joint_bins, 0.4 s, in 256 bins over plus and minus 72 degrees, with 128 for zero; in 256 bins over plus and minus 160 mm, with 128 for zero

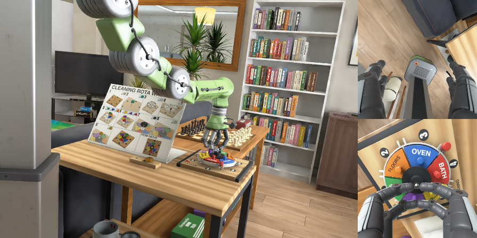R joints 45 35 18 39 143 112 -30, 476 -593 64, 0 0 -100, -62 78 0, 9, tips 18 -13 131, 18 12 131, -18 6 129, -18 -6 129. L joints 4 -40 87 70 110 159 -142, 409 221 191, 0 1 -100, 37 -93 0, 126, tips 18 74 147, 18 -74 147, -18 -74 147, -18 74 147. Torso joints 767. Base. Camera -670 -316 422, 97 -10 -20, -9 -99 9

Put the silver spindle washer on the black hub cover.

128 129 126 127 129 126 129 0 128 128 128 128 128 128 128 128 128 128 128 128 128 128 128 128 128 128 128 255 128 128 128 128 128 128 128 128 128 128 128 128 128 128 128 128
